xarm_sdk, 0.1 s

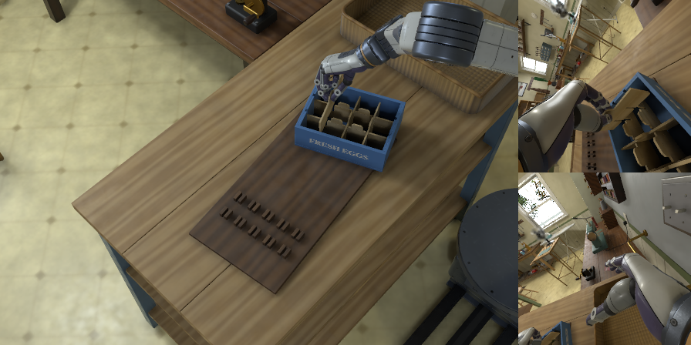R 507 -34 380, 33 82 -46, 92 -40 -4, 96, tips 15 -12 123, 21 106 124, 4 106 125, -13 107 122, -28 104 102. L 503 437 142, -8 36 -93, -93 -37 -6, 0, tips 15 -40 124, 23 -55 125, 7 -55 125, -10 -43 56, -21 -40 53. Base. Camera -134 1182 1281, 43 -35 -83, -68 -74 -5
right.set_servo_cartesian([506.7, -34.2, 379.7, -175.1, -62.2, 62.3])
right.set_gripper_position(850)
right.move_thumb(14.9, -12.0, 123.1)
right.move_index(21.1, 105.6, 124.2)
right.move_middle(3.9, 106.3, 125.3)
right.move_ring(-12.5, 106.7, 121.6)
right.move_little(-28.1, 104.3, 102.2)
left.set_servo_cartesian([503.3, 437.2, 142.2, -176.2, 21.1, -66.6])
left.set_gripper_position(0)
left.move_thumb(15.1, -40.3, 124.2)
left.move_index(23.2, -54.6, 125.4)
left.move_middle(6.5, -54.6, 125.3)
left.move_ring(-10.0, -43.2, 56.1)
left.move_little(-20.8, -39.7, 52.7)
base.move(0.0, 0.0, 0.0)

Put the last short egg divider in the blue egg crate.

right.set_servo_cartesian([507.1, -34.6, 379.1, -175.0, -62.3, 62.2])
left.set_servo_cartesian([505.1, 433.3, 129.6, -176.4, 24.1, -66.7])
left.move_thumb(16.1, -53.3, 120.0)
left.move_index(22.5, -48.6, 122.7)
left.move_middle(5.9, -48.0, 122.3)
left.move_ring(-10.3, -42.5, 56.1)
left.move_little(-20.2, -39.8, 53.0)
base.move(0.0, 0.1, 0.0)
